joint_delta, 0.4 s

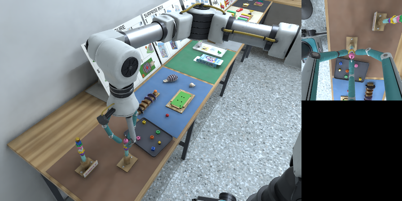R joints 94 10 -87 80 -92 93 -75, 525 104 132, 0 0 -100, 82 -58 0, 23, tips 0 -18 199, 15 9 200, -15 9 200. Torso joints 288. Camera 301 448 671, 29 -68 -67, -91 -42 4

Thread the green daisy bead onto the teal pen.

R516499511497514516519499t500500500i500500500m500500500
